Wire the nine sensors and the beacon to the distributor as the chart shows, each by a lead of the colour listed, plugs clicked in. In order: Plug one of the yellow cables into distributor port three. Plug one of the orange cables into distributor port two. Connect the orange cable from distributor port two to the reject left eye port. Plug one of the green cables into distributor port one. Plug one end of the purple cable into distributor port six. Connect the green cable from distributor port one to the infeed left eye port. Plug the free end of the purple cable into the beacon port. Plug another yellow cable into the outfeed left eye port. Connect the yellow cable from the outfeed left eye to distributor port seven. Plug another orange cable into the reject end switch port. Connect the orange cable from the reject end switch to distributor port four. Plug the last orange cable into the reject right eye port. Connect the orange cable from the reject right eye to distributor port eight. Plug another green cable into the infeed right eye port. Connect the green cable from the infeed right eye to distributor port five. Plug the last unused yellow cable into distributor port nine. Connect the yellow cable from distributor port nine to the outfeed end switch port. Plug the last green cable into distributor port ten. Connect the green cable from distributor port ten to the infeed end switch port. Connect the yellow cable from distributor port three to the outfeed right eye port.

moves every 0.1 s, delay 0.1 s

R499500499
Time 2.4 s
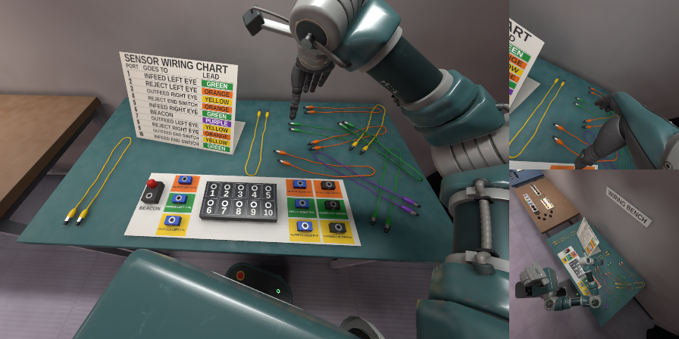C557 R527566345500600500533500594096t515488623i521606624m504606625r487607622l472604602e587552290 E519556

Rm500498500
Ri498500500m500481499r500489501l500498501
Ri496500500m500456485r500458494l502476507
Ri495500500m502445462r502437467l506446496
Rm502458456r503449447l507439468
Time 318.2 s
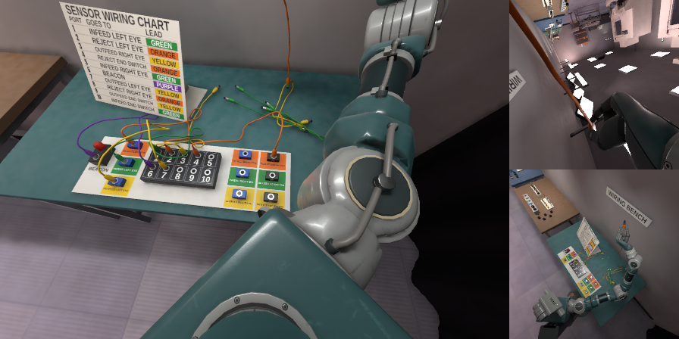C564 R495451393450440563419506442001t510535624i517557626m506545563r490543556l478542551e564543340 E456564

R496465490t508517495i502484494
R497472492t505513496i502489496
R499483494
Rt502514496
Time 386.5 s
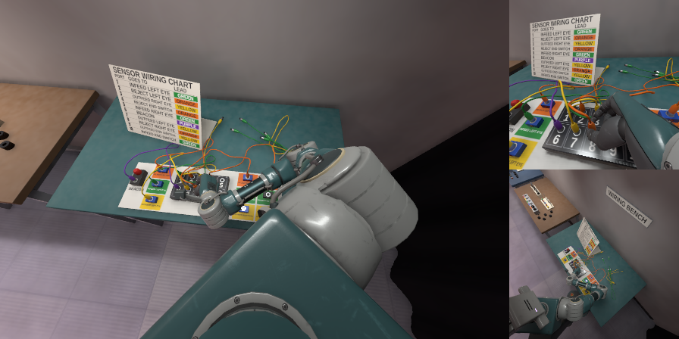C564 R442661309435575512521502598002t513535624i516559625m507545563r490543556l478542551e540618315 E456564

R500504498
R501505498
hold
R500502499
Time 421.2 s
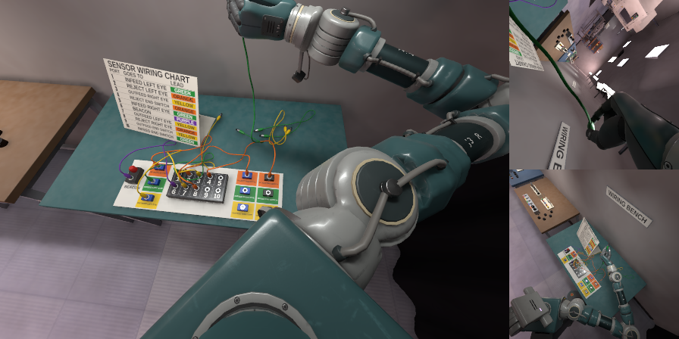C564 R491546371449487585415496448002t514535624i517559626m506545562r490543556l478542551e604558298 E456564

R510528478503486502500t506526489i499473487e504519481
R510528479503485501500t509526489e503513485
R509527479501485499500t510526489e503503489
R509527480499485495500
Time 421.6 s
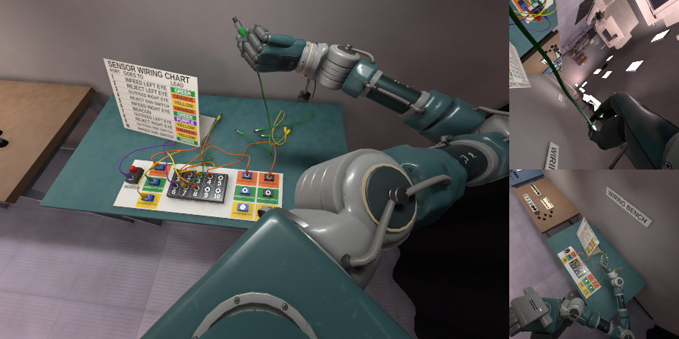C564 R495558361433481572428496431000t509536624i518558626m506545562r490543556l478542551e606567290 E456564

R509526480497485492500
R506517487497490494500t511526489i504473487
R502506495
Rt511525490i504475489
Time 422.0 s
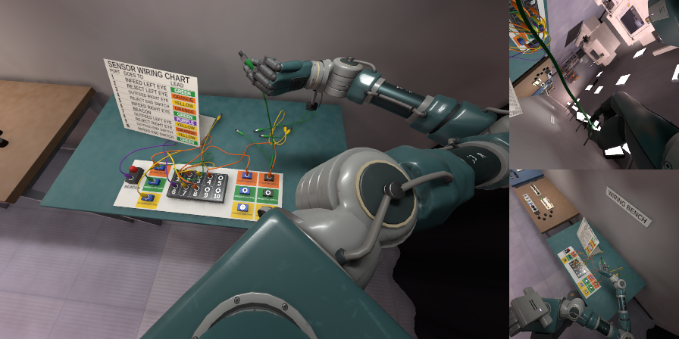C564 R498569353419488557442498418001t510536624i517558626m506545562r490543556l478542551e607563288 E456564

Rt507518494i503483494l501500499
Rt503513496i502488496
hold
R499499500t500513496
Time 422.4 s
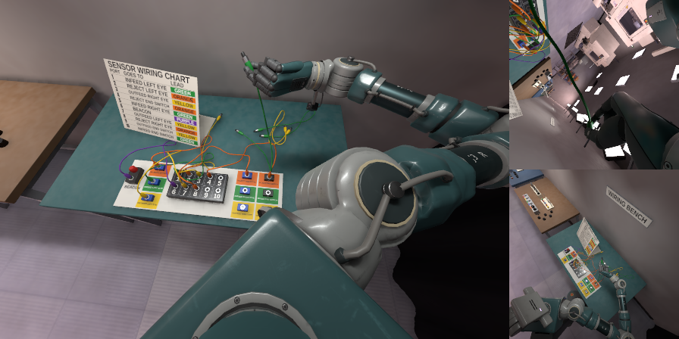C564 R498569353419489557443499418002t517535625i516559626m506545562r490543555l478542550e607563288 E456564

hold
R499500500
hold
hold
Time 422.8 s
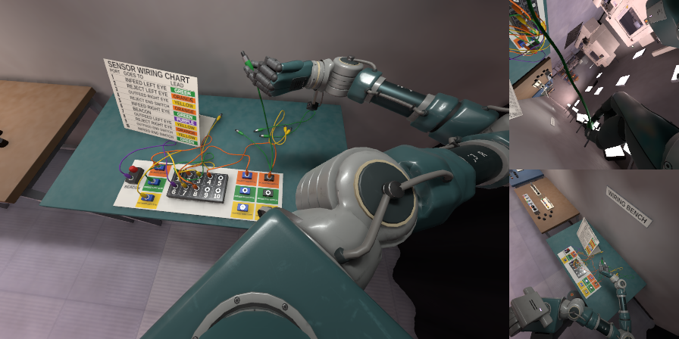C564 R498569353419489557443499418002t516534625i516559626m506545562r490543555l478542550e607562288 E456564

R502510491498494495500t499514495i502487495l500500501
R506522482496489490500
R507527480494488488500t500515495i503485495
R505527480494489487500t501517494i503482493
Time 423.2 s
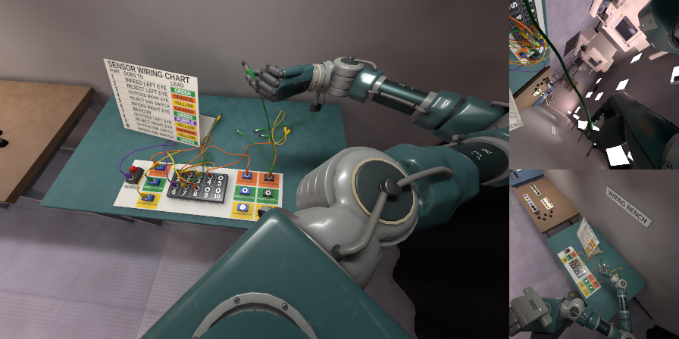C564 R500574349414496550450500414002t515535624i516559626m506545562r490543555l478542551e608559288 E456564

R502527480493490485500t502520493i504480492
R501526481493491484500t503522491i504477490e498486508
R500525483493493483500t503525490i504475489e497490510
R499523484493494483500t504522492i502478491e496489510
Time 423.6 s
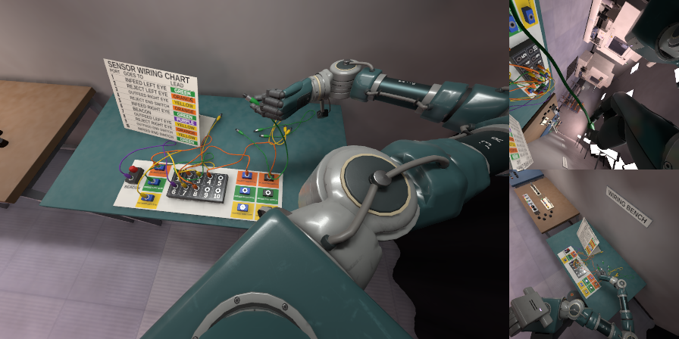C564 R501587340409520536463500407001t513535624i518558626m506545562r490543556l478542551e607552290 E456564

R498520486493495483500t504520493i504480492e494487514
R497517488493496482500t503513496i502487496
R496515489494496482500
R495515489494497482500
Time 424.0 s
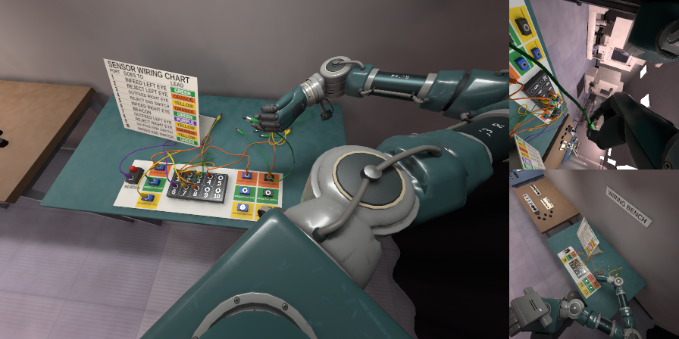C564 R501597334415546526470498404001t513535624i518559626m506545562r490543556l478542551e605547296 E456564

R494514489494499482500i502486495
R493514488493500481500
R492514488493500481500
R491514489494501482500
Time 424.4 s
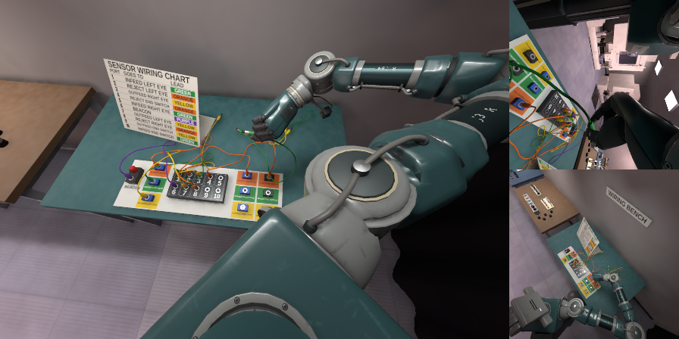C564 R500605329431570518473497404002t513535624i516559626m506545562r490543556l478542551e601544304 E456564

R490514488494502482500
R490514487493503482500
R489513488493504482500
R487513488493505483500
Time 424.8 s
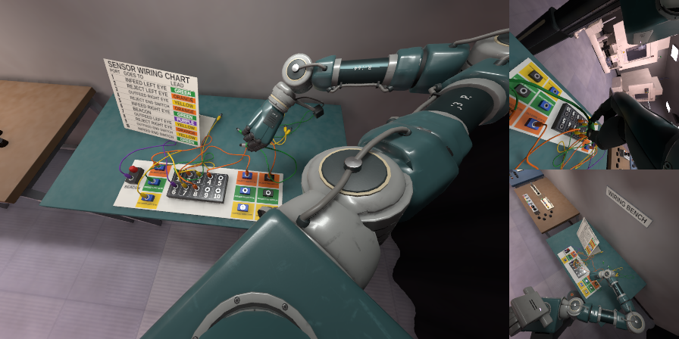C564 R497612324452587511469495405002t513535624i516559626m506545562r490543556l478542551e595545314 E456564

R487513488493505483500
R487514488493506483500
R487514489493506483500
R487514490493506483500
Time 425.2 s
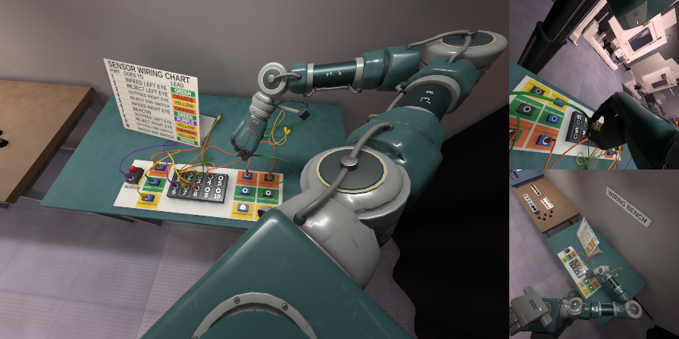C564 R492618319477597503461494408002t513535624i516559626m506545562r490543556l478542551e586552325 E456564

R488515490493506483500
R489515490493506483500
R490515490493505483500e471513517
R490516491492505483500
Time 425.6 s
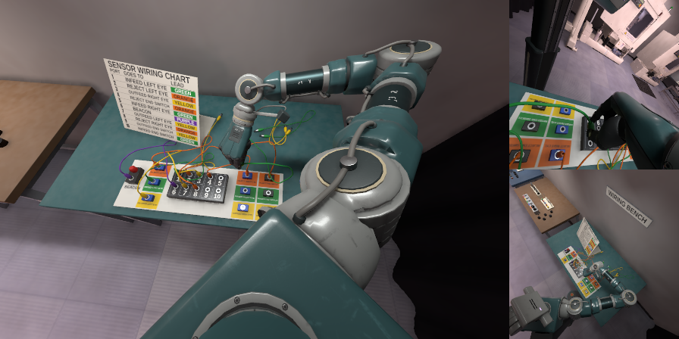C564 R488625315503600493451495413002t513535624i516559626m506545562r490543556l478542551e573560334 E456564

R490517492492505484500
R490520491492504484500
R490522491491504484500
R490523492491504484500
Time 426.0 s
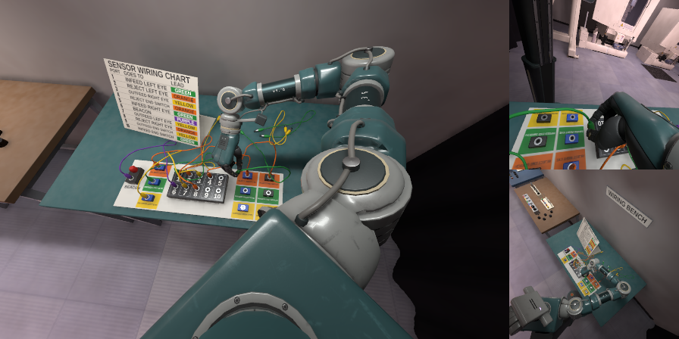C564 R485633311527594480445498417002t513535624i516559626m506545562r490543556l478542551e560567340 E456564

R492525493491503484500
R493526494491502486500
R496525495494501491500
R499521497t504514495i502485494
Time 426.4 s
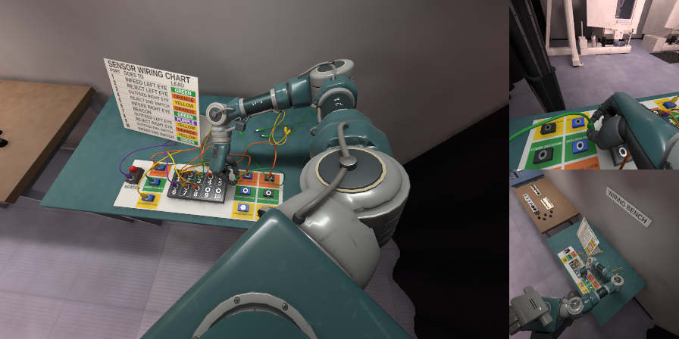C564 R482643308547581465441500420002t513535624i516559626m506545562r490543556l478542551e546576343 E456564

R500512498t504513496i502486495
R501504499500500500500
R500500499i501487496
hold
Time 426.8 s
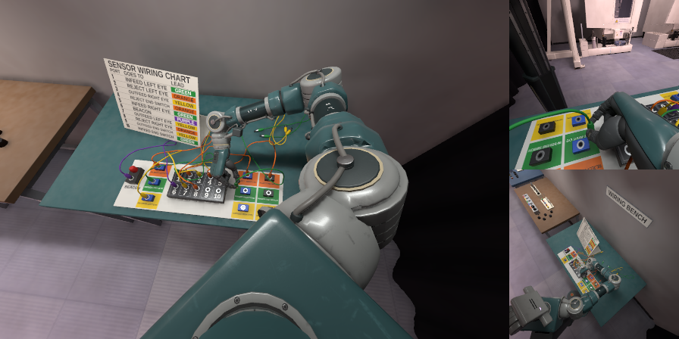C564 R482649308549579463441500420002t514534624i517558626m506545562r490543556l478542551e543579342 E456564

hold
hold
hold
hold
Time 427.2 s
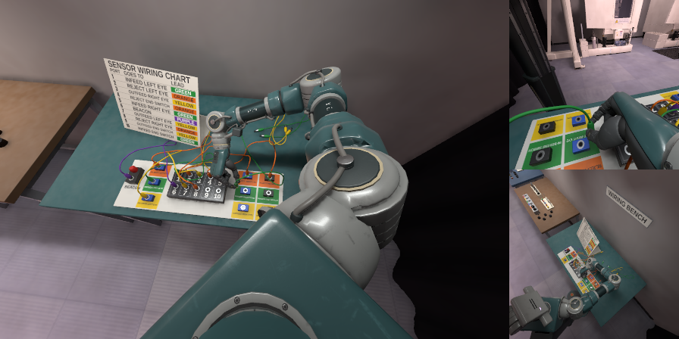C564 R482649308549579463441500420002t514534624i516559626m506545562r490543556l478542551e543579342 E456564

R507501499499501501500
R514503499498502502500
R517503499498503502500
R516504498498503502500t501513496
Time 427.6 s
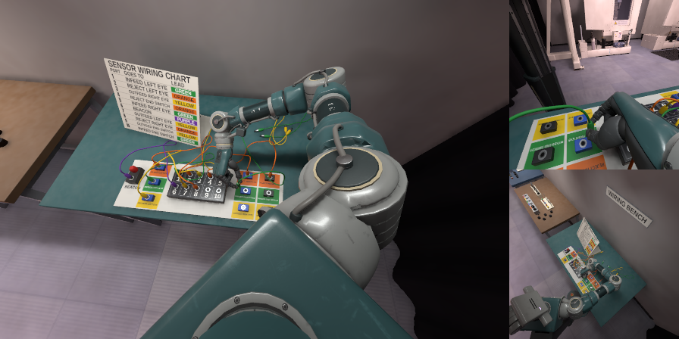C564 R485650308548579461439498421002t514534624i516559626m506545562r490543556l478542551e547579342 E456564

R512508499
R507511499499500500500
R502511499
R500509498
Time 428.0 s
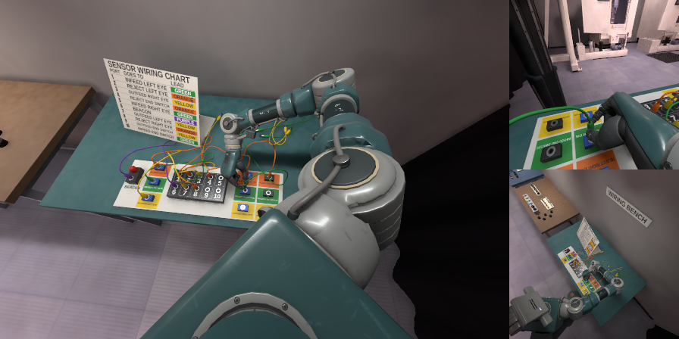C564 R490653308545579458437495422002t514534624i516559626m506545562r490543556l478542551e550579340 E456564

R501505498
hold
hold
hold
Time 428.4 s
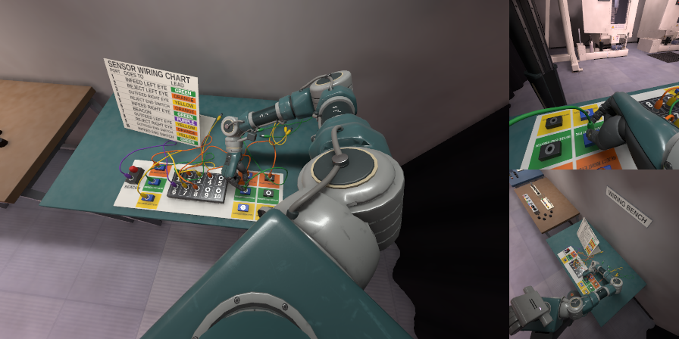C564 R490656307545579458438495422002t513534624i516559626m506545562r490543556l478542551e550580340 E456564

hold
hold
hold
hold
hold
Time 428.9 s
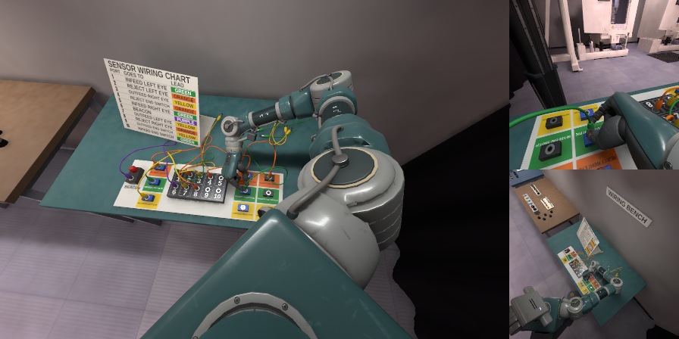C564 R490656308545579458438495422002t513534624i516559626m506545562r490543556l478542551e550580340 E456564

R501500498
R501501498
R501503499
R500504499
R499505499
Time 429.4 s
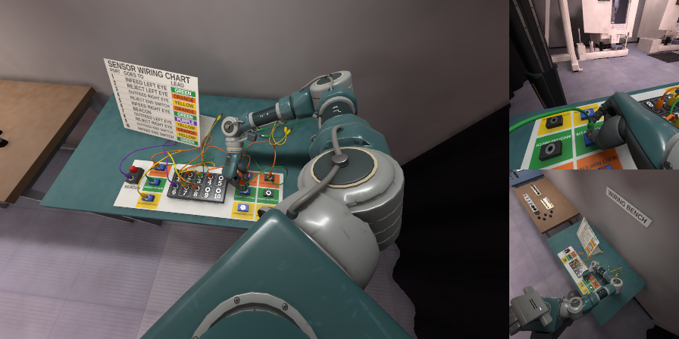C564 R491657308545579458438495422002t513534624i516559626m506545562r490543556l478542551e550580340 E456564

R499505499
hold
R500501498
hold
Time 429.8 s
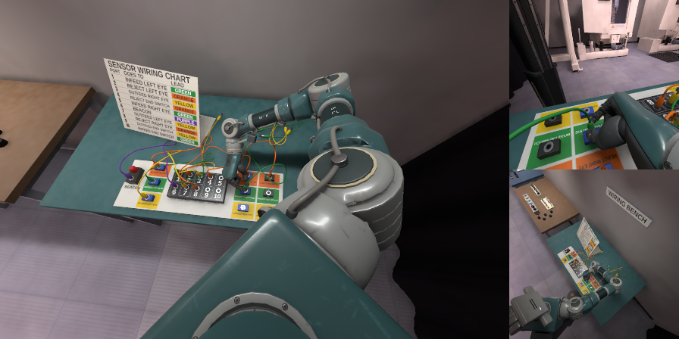C564 R490659308545579458438495422002t514534624i516559626m506545562r490543556l478542551e549581340 E456564

hold
hold
hold
hold
R499500499t501515495i503484494
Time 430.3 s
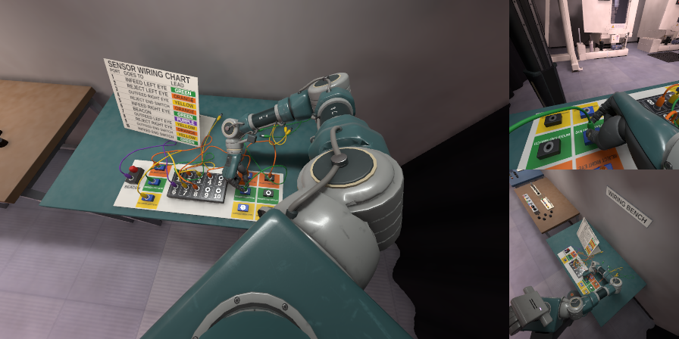C564 R490659308545579458438495422002t514534624i516559626m506545562r490543556l478542551e549581340 E456564

R498500500t501516495i503483494
R499502500t501518494i503481493
R499504499t501516495i503483494
R500505498t501520493i503480492
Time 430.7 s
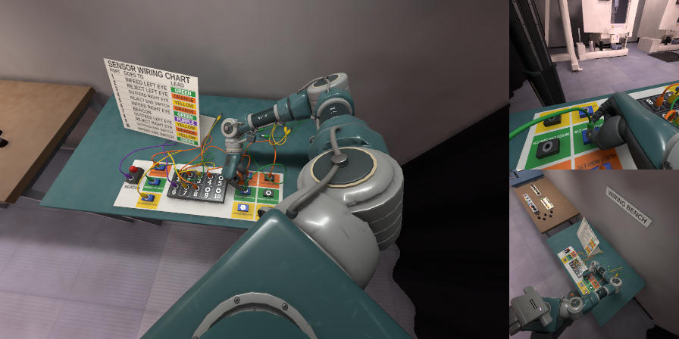C564 R490659308545579458438495422002t514534624i516558626m506545562r490543556l478542551e548582340 E456564

R501506498t502523491i505477490
R501507499t502526489i505474488
R501508499t503529487i506471486
R502508499t502532485i506469483
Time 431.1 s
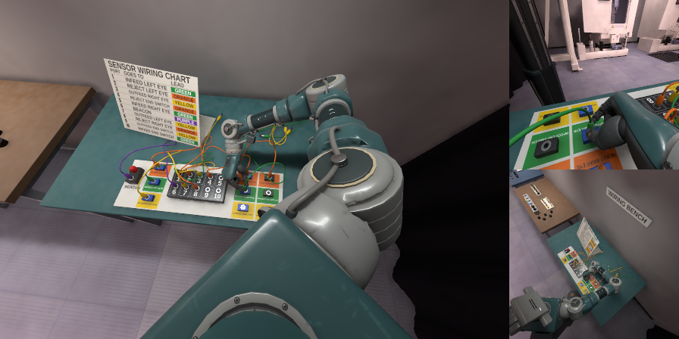C564 R489660308545579458438494422001t514535624i516558626m506545562r490543556l478542551e548582340 E456564

R502507499t503533484i507467482
hold
Rt502532485i506467482
hold
